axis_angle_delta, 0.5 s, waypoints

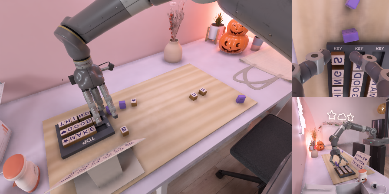R 712 98 74, -5 0 -100, -99 15 5, 32, tips 0 -29 176, 30 123 159, 0 26 178, -30 122 160. Base. Camera 208 214 510, 61 -44 -66, -62 -78 -5

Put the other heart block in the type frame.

position: -4.5 -13.2 -0.2; rotation: -0.38 0.13 -0.92 28.8; gripper: 3.3; thumb: 0.0 0.0 0.0; index: 0.0 0.2 -0.2; middle: 0.0 0.0 0.0; ring: 0.0 0.4 -0.4
